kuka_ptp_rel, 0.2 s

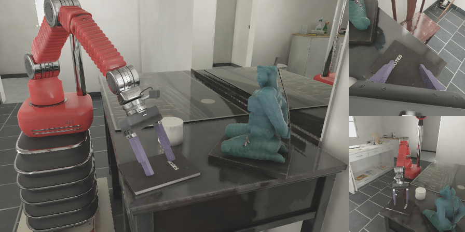R joints -26 48 74 10 28 -17, 749 380 29, 42 30 -86, 58 -82 0, 90. Camera 1418 205 461, -88 29 -37, 30 95 1

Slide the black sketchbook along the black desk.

PTP_REL {A1 2.02, A2 -1.60, A3 3.01, A4 2.63, A5 -1.05, A6 -4.20}
GRIP(90.0)
